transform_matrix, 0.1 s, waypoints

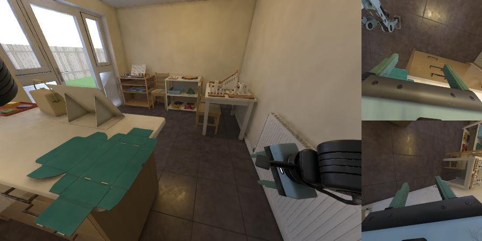R 489 -181 129, 61 17 -77, 74 20 64, 65. L 66 525 256, 0 0 -100, 0 100 0, 110. Base. Head 10 29. Camera 198 14 438, 86 15 -49, 17 -99 0
right matrix: -0.268 0.744 0.612 0.489 0.963 0.204 0.174 -0.181 0.005 0.637 -0.771 0.129; gripper: 0.065
left matrix: -1.000 0.000 0.002 0.066 0.000 1.000 0.000 0.525 -0.002 0.000 -1.000 0.256; gripper: 0.110
base: 0.000 0.000 0.000
head: 0.172 0.507

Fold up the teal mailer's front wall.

right matrix: -0.265 0.746 0.611 0.488 0.964 0.197 0.178 -0.180 0.012 0.636 -0.772 0.129
left matrix: -1.000 0.000 0.000 0.067 0.000 1.000 0.000 0.526 0.000 0.000 -1.000 0.256
base: 0.051 -0.060 0.234
